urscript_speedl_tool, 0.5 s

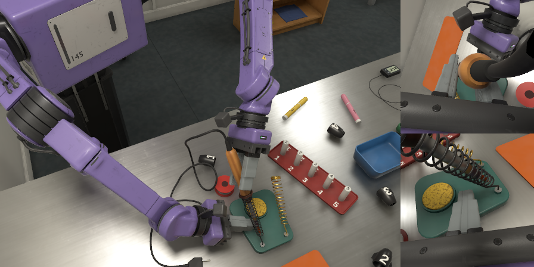R 114 790 343, 89 44 12, 14 -1 -99, 0. L 85 652 382, -17 67 -72, -49 58 65, 27. Base. Camera 822, -1 78 62, 100 1 0

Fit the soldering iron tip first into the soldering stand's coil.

speedl(in_tool([-0.002, 0.000, 0.000, 0.00, 0.00, 0.00]), a=5) # right
rq_move(255) # right
speedl(in_tool([0.000, -0.001, 0.001, 0.00, 0.00, 0.00]), a=5) # left
rq_move(105) # left
set_base([0.000, 0.000, 0.000])
